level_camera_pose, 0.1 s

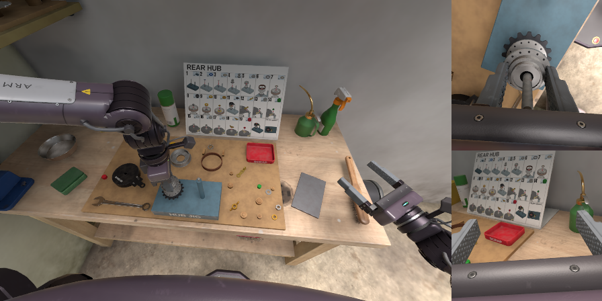R 362 422 261, -45 0 89, 89 0 45, 110. L -173 483 275, 0 100 0, 24 0 -97, 42. Base. Camera 629, 0 78 63, 100 0 0
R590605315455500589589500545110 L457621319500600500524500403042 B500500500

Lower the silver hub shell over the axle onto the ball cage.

L457621319500600500524500403053
